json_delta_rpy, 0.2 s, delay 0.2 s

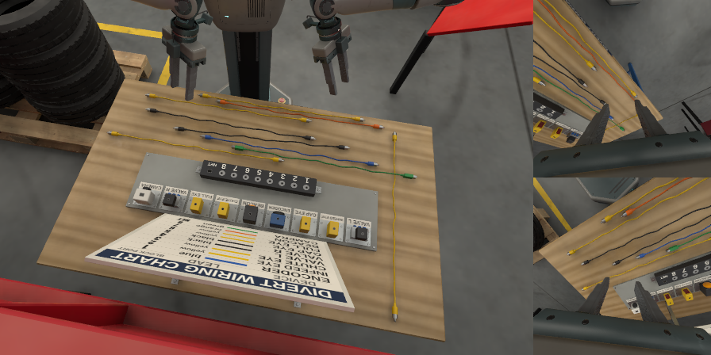R 503 -187 1060, 24 -24 -94, 72 70 0, 58. L 453 310 1022, 29 34 -89, -75 66 0, 58. Base. Camera 1110 37 1773, -40 3 -92, 3 100 2

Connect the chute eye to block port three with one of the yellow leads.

{"right": {"position": {"x": -26.0, "y": -33.9, "z": -23.6}, "rotation": {"roll": -4.2, "pitch": -2.3, "yaw": -10.9}, "grip": 0.26}, "left": {"position": {"x": 5.9, "y": -21.3, "z": -13.1}, "rotation": {"roll": 3.2, "pitch": -2.0, "yaw": 6.2}, "grip": 0.26}}
